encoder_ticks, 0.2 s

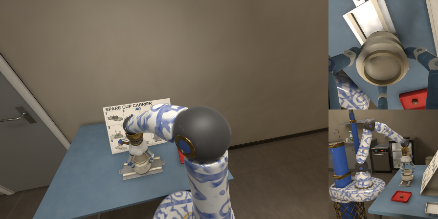R joints -27 13 8 116 -3 52 88, 379 212 94, 0 -2 -100, 63 -78 1, 84, tips 0 -51 147, 43 24 146, -43 24 146. Torso joints 490. Base. Camera 26 139 678, 79 -11 -60, -14 -99 0
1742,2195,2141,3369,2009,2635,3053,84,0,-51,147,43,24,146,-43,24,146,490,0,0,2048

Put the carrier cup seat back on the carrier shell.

1742,2196,2141,3370,2009,2634,3052,86,0,-53,147,44,25,146,-44,25,146,489,0,0,2048
